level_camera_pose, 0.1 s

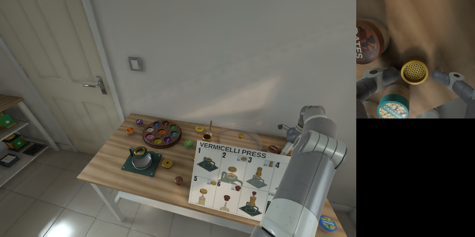R 659 710 572, 0 100 -1, 77 1 63, 54, tips 0 -40 162, 30 125 157, 0 37 165, -30 125 157. Base. Camera 723, 0 62 78, 100 0 0
R665677393500600499577501563054t500500500i500500500m500500500r500500500 B500500500

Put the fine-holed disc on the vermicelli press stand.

R665678393500600499577501563048t500504495m500496495
